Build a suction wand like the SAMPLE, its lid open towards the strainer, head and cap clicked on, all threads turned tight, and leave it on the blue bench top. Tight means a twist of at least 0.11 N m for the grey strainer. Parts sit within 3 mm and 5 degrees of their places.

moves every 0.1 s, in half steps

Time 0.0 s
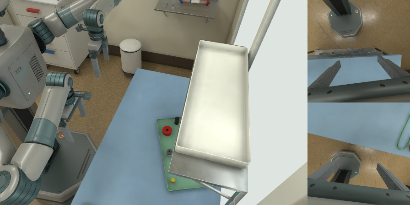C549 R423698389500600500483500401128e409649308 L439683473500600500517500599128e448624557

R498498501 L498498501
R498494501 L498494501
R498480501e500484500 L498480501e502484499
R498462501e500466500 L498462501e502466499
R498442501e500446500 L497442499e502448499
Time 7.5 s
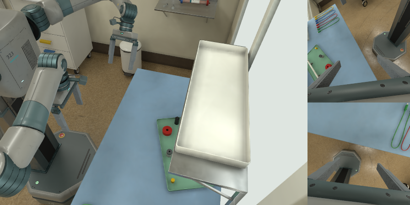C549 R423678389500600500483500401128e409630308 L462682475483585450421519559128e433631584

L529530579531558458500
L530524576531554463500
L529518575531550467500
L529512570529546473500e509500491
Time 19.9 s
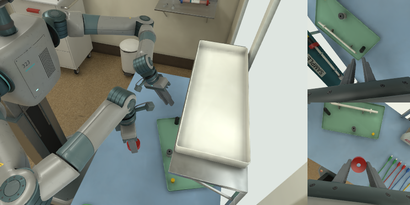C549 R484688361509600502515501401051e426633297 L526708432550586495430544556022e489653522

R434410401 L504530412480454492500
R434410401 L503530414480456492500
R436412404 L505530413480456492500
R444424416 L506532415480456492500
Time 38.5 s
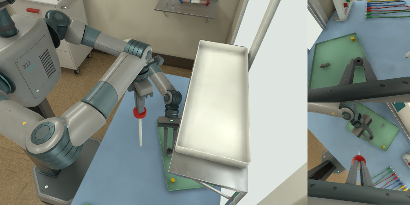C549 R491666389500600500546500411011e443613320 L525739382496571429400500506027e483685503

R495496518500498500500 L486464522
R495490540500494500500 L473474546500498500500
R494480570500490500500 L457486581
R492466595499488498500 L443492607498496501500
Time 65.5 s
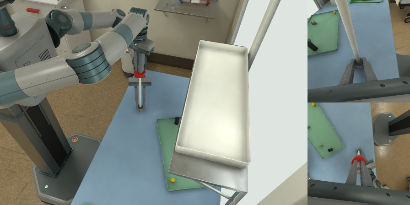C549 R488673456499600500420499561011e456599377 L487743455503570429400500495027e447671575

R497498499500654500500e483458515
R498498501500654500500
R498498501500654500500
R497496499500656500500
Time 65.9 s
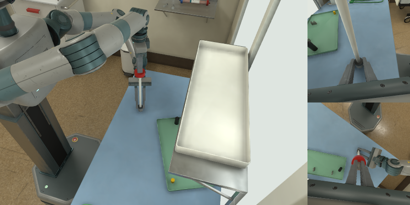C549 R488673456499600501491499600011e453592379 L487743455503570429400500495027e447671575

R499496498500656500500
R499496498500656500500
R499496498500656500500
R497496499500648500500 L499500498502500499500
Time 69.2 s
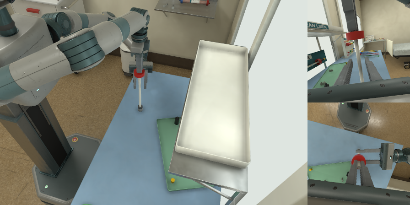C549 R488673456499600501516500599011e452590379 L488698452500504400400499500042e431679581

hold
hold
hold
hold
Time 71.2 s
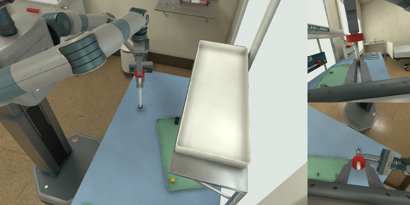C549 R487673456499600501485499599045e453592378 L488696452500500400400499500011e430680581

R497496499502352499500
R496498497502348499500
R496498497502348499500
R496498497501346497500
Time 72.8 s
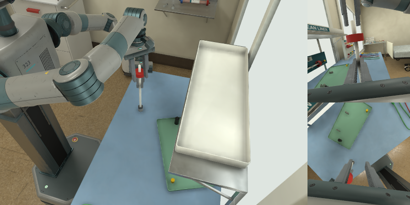C549 R490664428506600493413502450045e453599354 L488696452500500400400499500011e430680581

R516584381489456487500
R517586383489456487500
R517588383489456487500
R518588385489456487500
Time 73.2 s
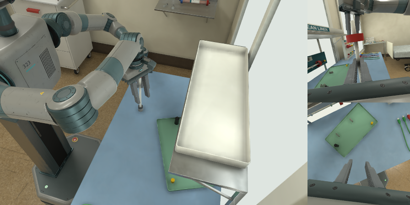C549 R493678410515598490428504431045e450607338 L488696452500500400400499500011e430680581

R518588385489456487500
R516586386489456486500
R516588386490456485500
R516588386490456485500e451552408
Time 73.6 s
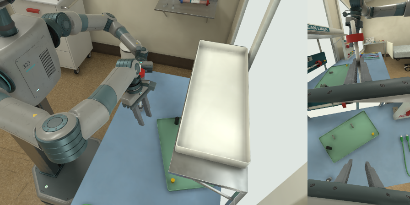C549 R497692392525596489447504415045e445616322 L488696452500500400400499500011e430680581

R519588387491456486488
R520588388489458487500
R527588389489458487500
R536588394490460489500
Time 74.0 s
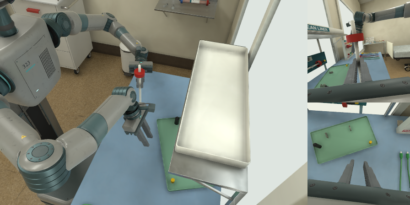C549 R500706375534594491469502405033e436624308 L488696452500500400400499500011e430680581

R547588400493462490500
R560588407494466492500
R574586413497470493500
R585584423497476495500
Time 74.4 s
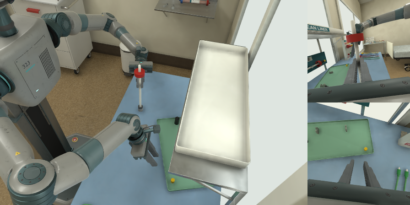C549 R509720360539592495488500401033e430633301 L488696452500500400400499500011e430680581

R584574435498480496500
R575562448498484496500
R554540465
R531522481
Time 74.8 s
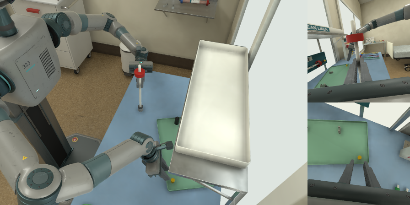C549 R522731351540592498498499400033e431640302 L488696452500500400400499500011e430680581

hold
hold
R500498500502500499500
hold
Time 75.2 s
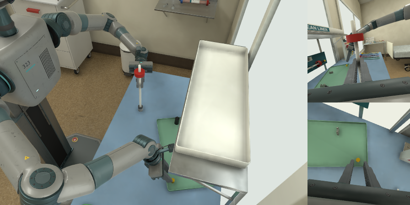C549 R524732350541591499499499400033e432641302 L488696452500500400400499500011e430680581

hold
R497498499500500500500
R500504500
R504516500
R512534501e515518517
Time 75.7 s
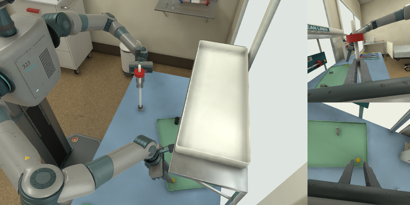C549 R524733350541591499499499400033e432642303 L488696452500500400400499500011e430680581

R519552502e521528525
R522556500
R521550501
R515540499
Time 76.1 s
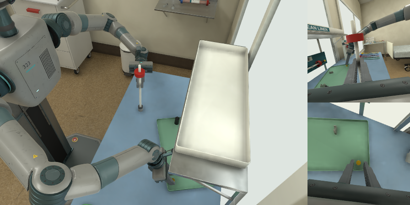C549 R527741350540591499499500400033e435646306 L488696452500500400400499500011e430680581

R511526499
R506516499
hold
hold
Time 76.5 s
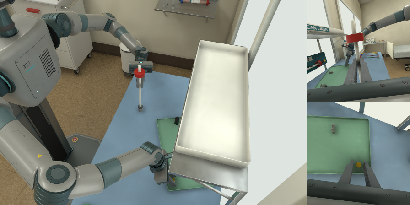C549 R529745350541591499499499400033e436649308 L488696452500500400400499500011e430680581

hold
R497498499502500499468
hold
hold
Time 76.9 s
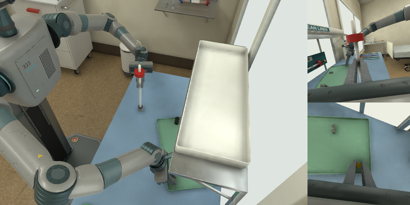C549 R529745350541591499499500400017e436649308 L488696452500500400400499500011e430680581

hold
hold
hold
R487480502
R478460509
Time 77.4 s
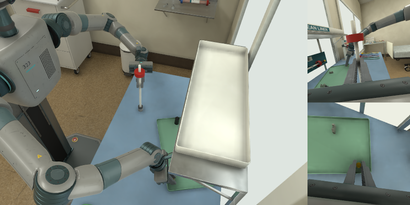C549 R529744351541591500499500400017e436649308 L488696452500500400400499500011e430680581

R471438532500496500500
R470428559500494500500
R483436595500490500500
R499454623499486503500
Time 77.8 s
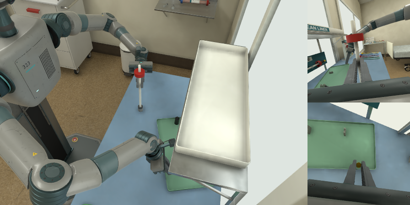C549 R525734360541591501502500400017e436643307 L487696452500500400400499500011e430680581

R512468641501484502500
R519476646501484502500
R520478648500484500500
R519478646499484498500
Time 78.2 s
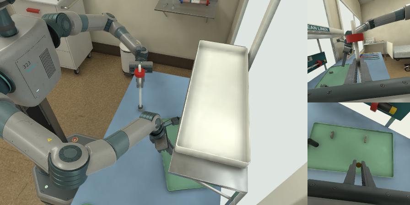C549 R528731380540592504510500400017e445642319 L488696452500500400400499500011e430680581

R520478648501482497500
R520478648502484499500
R522480647502484499500e551496611
R526484647500486500500
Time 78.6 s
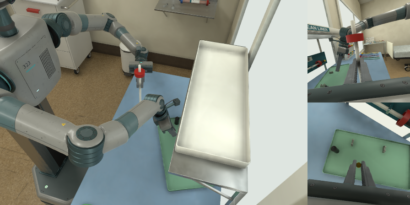C549 R532727406540591508519500402017e453641334 L488696452500500400400499500011e430680581

R532488644
R536492640500492500500
R534496621
R530498594
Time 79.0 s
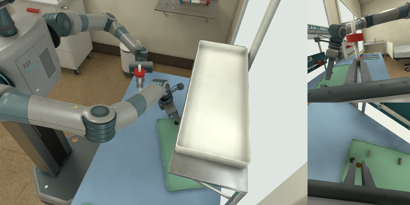C549 R538727428539592509524500403017e460642354 L488696452500500400400499500011e430680581

R519498558
R509498527501500497500
hold
R498498501
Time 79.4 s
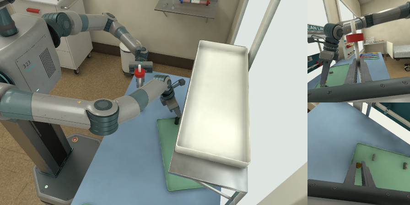C549 R539727433539591510524500403017e461643362 L488696452500500400400499500011e430680581

hold
hold
hold
hold
R496504497
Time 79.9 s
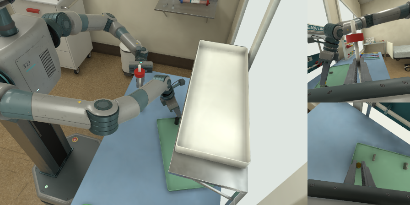C549 R540727433540591510524500403017e461643362 L488696452500500400400499500011e430680581

R496510497
R496520497
R496524497
R497526499
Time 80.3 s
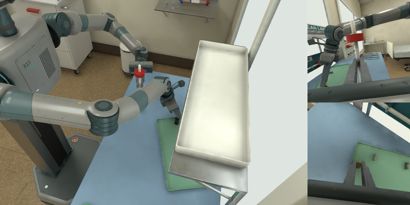C549 R539730433539591510524500403017e461645362 L488696452500500400400499500011e430680581

R497524499
R497520499
R497514499
hold
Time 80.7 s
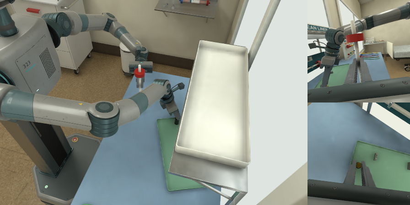C549 R540733433540591510524500403017e461647363 L488696452500500400400499500011e430680581

hold
R495500498
hold
hold
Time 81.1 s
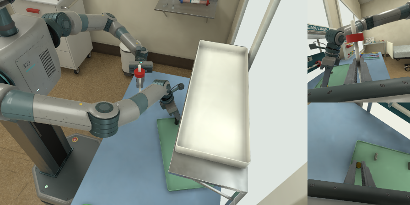C549 R539734433540591510524500403017e461647363 L488696452500500400400499500011e430680581

hold
R497500499500500500519
hold
hold
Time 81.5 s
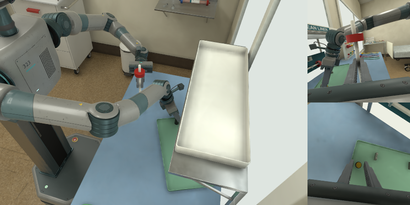C549 R539734433540591510524500403036e461648363 L488696452500500400400499500011e430680581

hold
R497498499
R497510499499500507500
R495524498497500512500
R495534498496500520500
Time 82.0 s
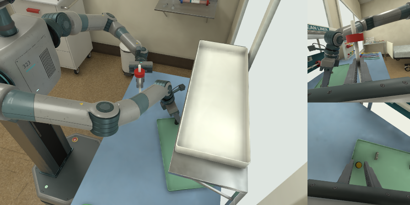C549 R539736433536593509524500403036e461649365 L488696452500500400400499500011e430680581

R495536498496500520500
R496526500498500514500
hold
R495504498499500503500
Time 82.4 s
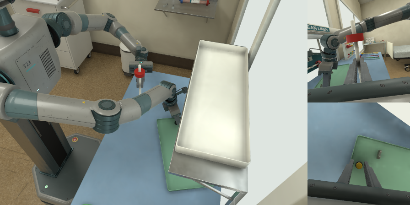C549 R539741433529596507524501403036e461652370 L488696452500500400400499500011e430680581

hold
hold
R497498499500500500464
hold
hold
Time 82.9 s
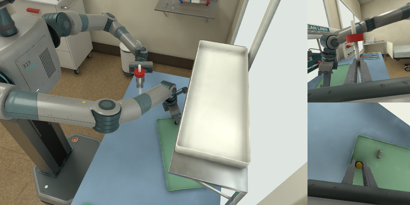C549 R539741433528596507524500403023e461652371 L488696452500500400400499500011e430680581

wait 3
R489478501
R479456503
R466422503
R452400501
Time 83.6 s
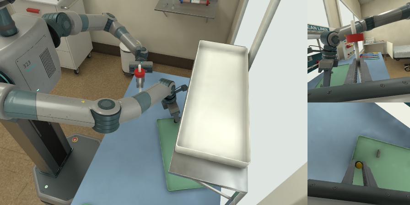C549 R537736434529596507524500403023e461649368 L488696452500500400400499500011e430680581

R443384492
R439376485
R442372481
R443368483501498502500
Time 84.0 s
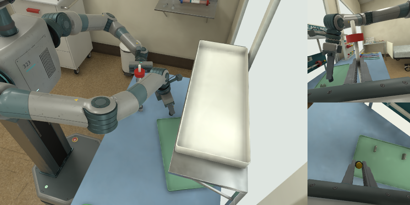C549 R529720433529595507524500403023e461636359 L488696452500500400400499500011e430680581

R448368489499494503500
R452364497500492500500
R459364507498488501500
R465362515500486500500
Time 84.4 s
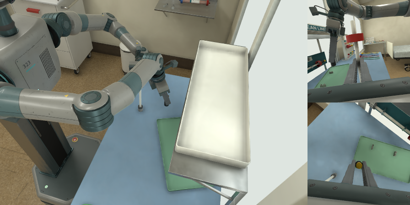C549 R521697431529595508527500404023e458622353 L488696452500500400400499500011e430680581

R468362522501484502500
R470362525501484502500
R471362527500484500500
R468364531500484500500
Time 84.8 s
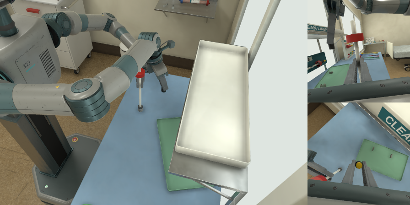C549 R517676435527596511535500406023e456611353 L488696452500500400400499500011e430680581

R459368535500484500500
R449376542500486500500
R433392550500488500500
R418408560500490500500
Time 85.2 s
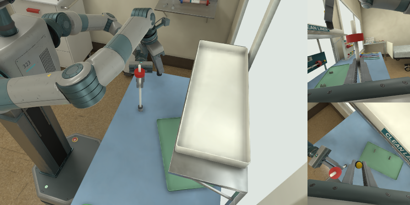C549 R510656441527596513543500410023e454600357 L488696452500500400400499500011e430680581

R401432567e482440537
R393450569e485450538
R402470563e489462537
R420480550501498502500e492476530
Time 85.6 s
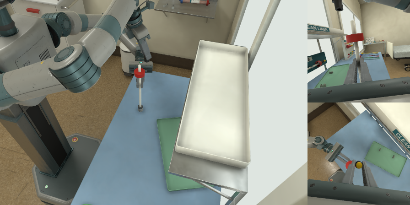C549 R497648451527595513545500411023e451591362 L488696452500500400400499500011e430680581

R448490530
hold
hold
hold
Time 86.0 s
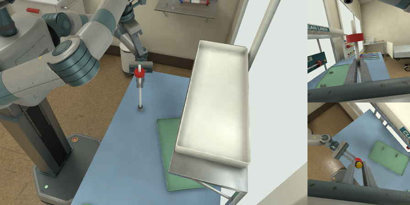C549 R489646456526596514546500411023e450589364 L488696452500500400400499500011e430680581

hold
R496510500
R494524501
R494544501
